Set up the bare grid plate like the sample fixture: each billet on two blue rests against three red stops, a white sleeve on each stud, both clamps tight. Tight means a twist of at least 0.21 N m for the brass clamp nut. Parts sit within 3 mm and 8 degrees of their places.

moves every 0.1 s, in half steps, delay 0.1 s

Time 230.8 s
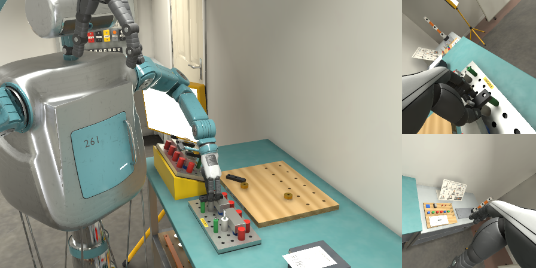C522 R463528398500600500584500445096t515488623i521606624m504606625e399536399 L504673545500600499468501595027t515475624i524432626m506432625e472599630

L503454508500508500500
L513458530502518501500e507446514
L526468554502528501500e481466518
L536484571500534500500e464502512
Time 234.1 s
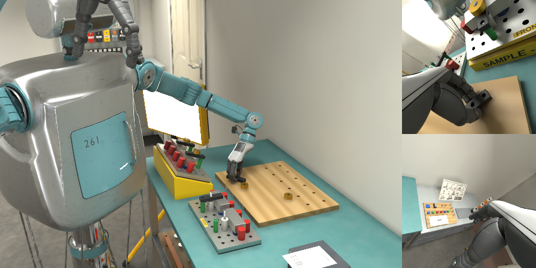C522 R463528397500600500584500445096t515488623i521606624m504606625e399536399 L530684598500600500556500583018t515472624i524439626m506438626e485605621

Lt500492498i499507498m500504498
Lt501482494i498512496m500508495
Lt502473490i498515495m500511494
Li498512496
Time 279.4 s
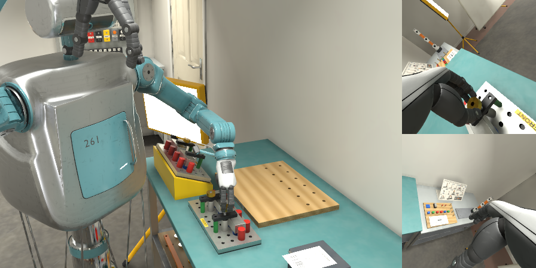C522 R463528398500600500584500445096t515488623i521606624m504606625e399536399 L514666517500600500483500599020t515472624i524437625m506436625e488618608

L500508500
L500508500
L500506500
hold
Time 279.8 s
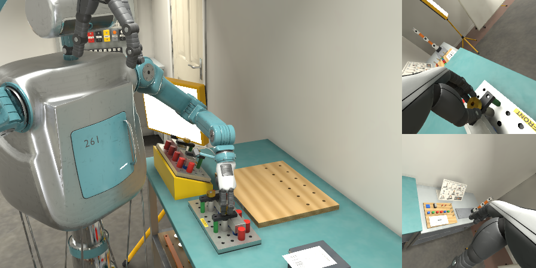C522 R463528398500600500584500445096t515488623i521606624m504606625e399536399 L514669517500600500483500599020t515472624i524437625m506436625e488618608

hold
L502502501500508500500t500483495m500509496
L502500501500518500500
L502500501500532500500t500485496i499507498m500509497
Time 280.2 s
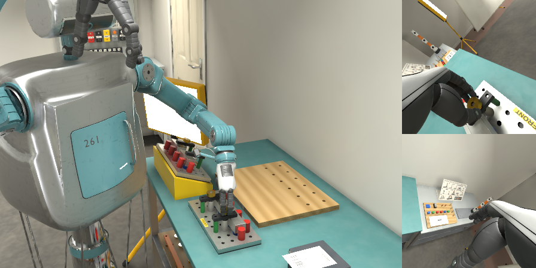C522 R462528398500600500584500445096t515488623i521606624m504606625e399536399 L514668517500600500490500599021t515472624i524437625m507436625e489618608

L500502500500546500500
L502502501500568500500m499508497
L502502501500586500500
L502502501500584500500
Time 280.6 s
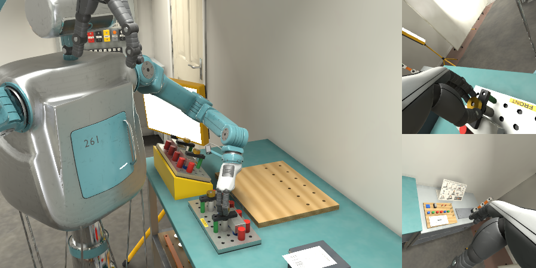C522 R462528398500600500584500445096t515488623i521606624m504606625e399536399 L514669517501600500537500593021t516472624i524437625m506436625e496616602

L502502501500568500500
L500500500500540500500
hold
hold
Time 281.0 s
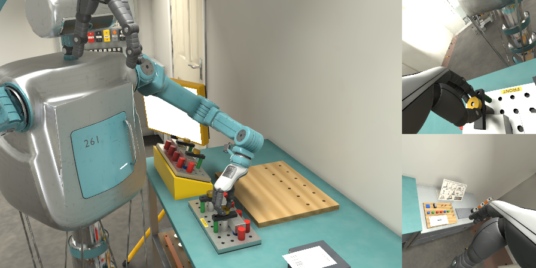C522 R463528398500600500584500445096t515488623i521606624m504606625e399536399 L514669517500600499564501576021t516472624i524437625m506436625e499617596

L501502498t499489497i499505498m500506498
L501504498t500496499i500502499m500502499
Lt500501500i500499500m500499500
L502504501t500501500i500499500
Lt500502500i500498500m500498500
L500504500t500502500i500498500m500498500
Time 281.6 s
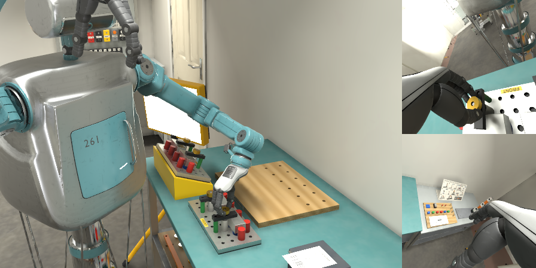C522 R463528398500600500584500445096t515488623i521606624m504606625e399536399 L514669517500600499564500576024t516474624i524435625m506435625e500617596

Lt500506500i500493500m500493500
L500502496500498500500t499506500i499490500m500492500
L502498477502484501500i499493500
L501496459502470501500
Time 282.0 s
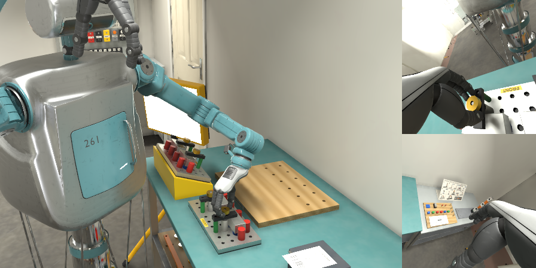C522 R463528398500600500584500445096t515488623i521606624m504606625e399536399 L514669516500600499563500578037t516480624i524427625m506427625e499618594

L502496457500462500500
L499498464500460500500t500498500
L490500473500460500500t501495500
L482500481498462499500t503494500e479516512
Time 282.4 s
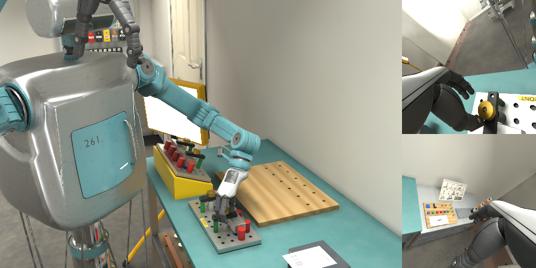C522 R463528398500600500584500445096t515488623i521606624m504606625e399536399 L515669508500600501539499592044t512485624i523426625m506426625e498620593

L479500493498462499500t505493500
L480500504499460502500t507495500
L485502518499460502500t508499500
L493502525500460500500t507503501
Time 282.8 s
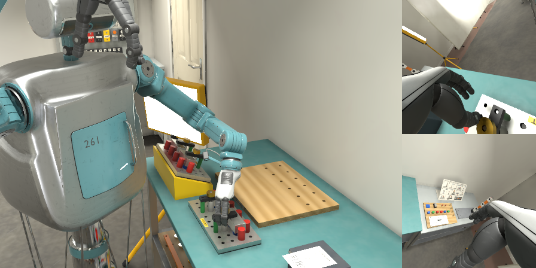C522 R463528397500600500584500445096t515488623i521606624m504606625e399536399 L512669506500600500511500599033t513474624i523426625m506426625e493622598

L504504530502460501500t505507501
L515504531500464500500t501509501
L521502525501478498500t498511501
L528502520t494511501
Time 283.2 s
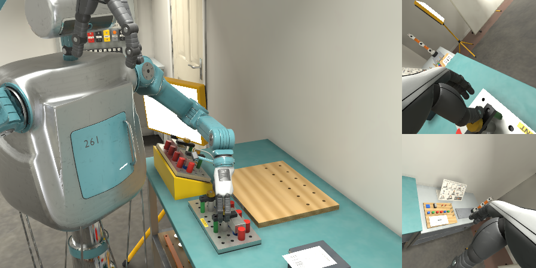C522 R462528397500600500584500445096t515488623i521606624m504606625e399536399 L512669511500600500484500599034t523475624i523426625m506426625e489621604

L533502509t492509501
L534500498
L526500486t490498500
L517500477t492493499
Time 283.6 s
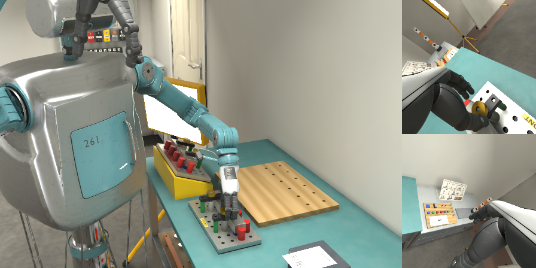C522 R463528398500600500584500445096t515488623i521606624m504606625e399536399 L518669513500600500482500598049t518490625i523426625m506426625e491621603

L505498474t495490499
L496498474t499491499
L485500480t503492500
L478500486t504495500
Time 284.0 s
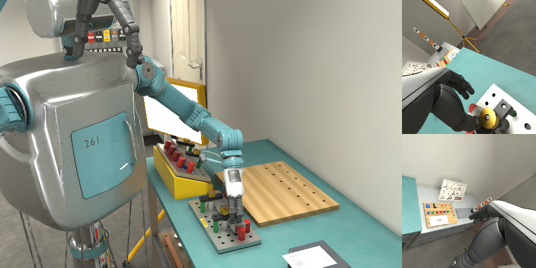C522 R463528397500600500584500445096t515488623i521606624m504606625e399536399 L519669507500600500483500599041t509482624i523426625m506426625e492623598

L474502495t506498501
L472502505t507500501
L473502516t508503501
L480502524t507506501
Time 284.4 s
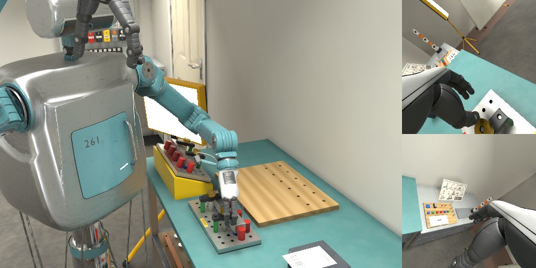C522 R463528397500600500584500445096t515488623i521606624m504606625e399536399 L514669506501600500483500599032t512473623i523426625m506426625e490624599

L493504530t505509501
L506504531t501511501
L518502528t498511501
L523502522t494511501
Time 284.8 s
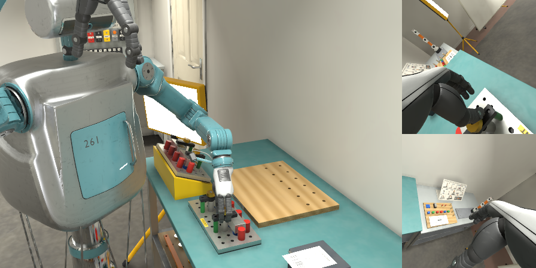C522 R462528397500600500584500445096t515488623i521606624m504606625e399536399 L512669511500600500483500599036t522477624i523426625m506426625e489621604

L521500512t492508501
Lt491503500
Lt492498500
L502500501t495496500
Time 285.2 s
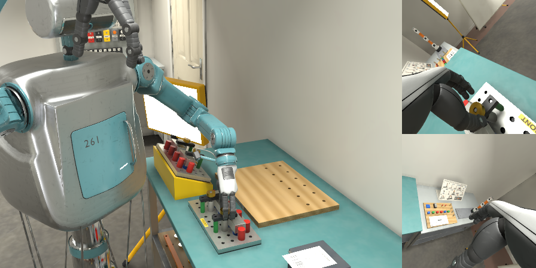C522 R463528398500600500584500445096t515488623i521606624m504606625e399536399 L515669513500600500483500598047t515488625i523426625m506426625e490620605

L502500501t497494500
L512500499t499493500
L520500494t500493499
L521502483t501492499
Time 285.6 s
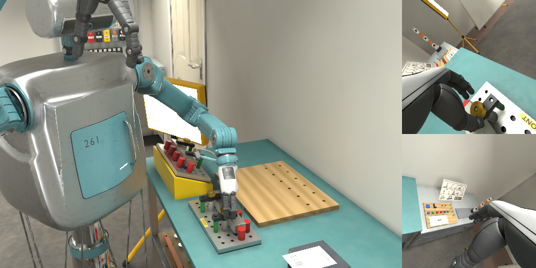C522 R462528398500600500584500445096t515488623i521606624m504606625e399536399 L517669513501600500483500598045t512486625i523426625m506426625e490620604

L514502478t502493499
L505500474t504493499
L495498472
L484500477t505496500
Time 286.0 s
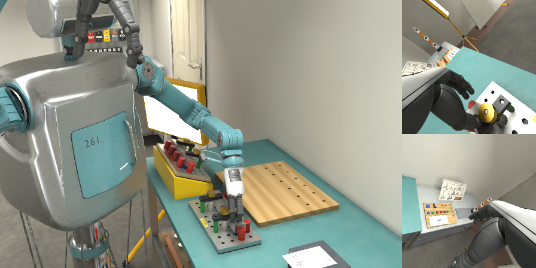C522 R463528398500600500584500445096t515488623i521606624m504606625e399536399 L520669508500600500483500599038t512479624i523426625m506426625e492623599

L476500485
L473502496t504501501
L473502505t503503501
L478504514t503505501
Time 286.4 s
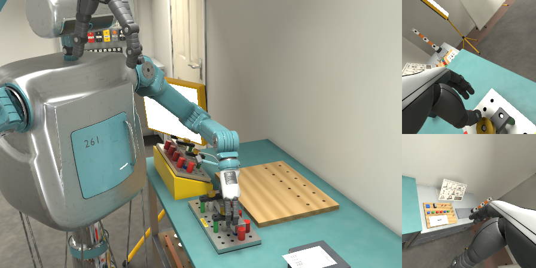C522 R463528397500600500584500445096t515488623i521606624m504606625e399536399 L515669506500600500483500599033t516474624i523426625m506426625e490624598

L484502521t501507501
L494502528t500509501
L504502530t498510501
L519502526500500500500t495510501
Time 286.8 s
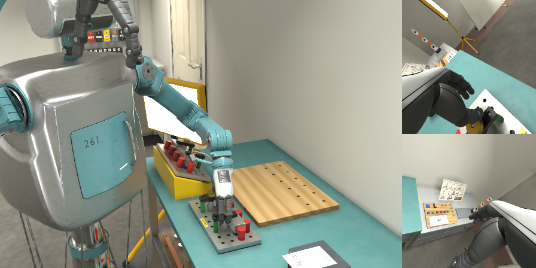C522 R462528397500600500584500445096t515488623i521606624m504606625e399536399 L512669510500600500483500599035t521476624i523426625m506426625e489622603

L527502519t494509500
L532500508t492505500
L532500497t492500500
L526500486t494496500
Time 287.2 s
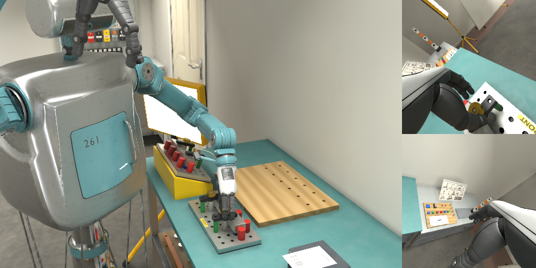C522 R463528398500600500584500445096t515488623i521606624m504606625e399536399 L516670513500600500483500598047t516488625i523426625m506426625e490620604

L517498477t497495500
L505498474t499494499
L496500474t501494499
L486500478t504494499
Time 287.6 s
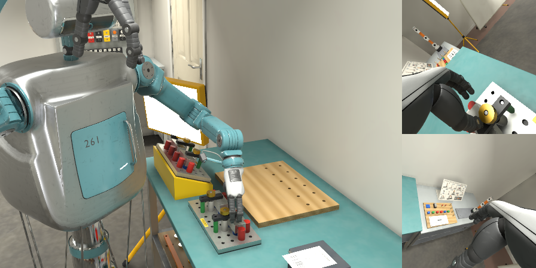C522 R463528398500600500584500445096t515488623i521606624m504606625e399536399 L519669508500600500483500599043t510484624i523426625m506426625e492622599

L478500486t505496500
L472502494t506497500
L470502504t507500501
L473502516t507503501
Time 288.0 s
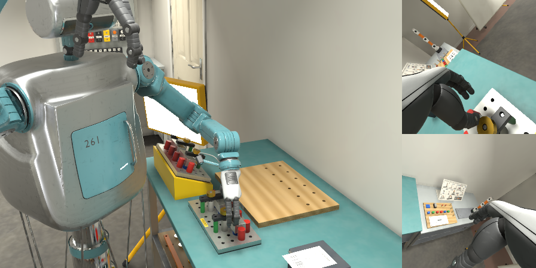C522 R463528397500600500584500445096t515488623i521606624m504606625e399536399 L516669506500600500483500599034t511475623i523426625m506426625e491624598

L480504524t506506502
L493504530t504508502
L504504530t501511502
L516502527t498511501
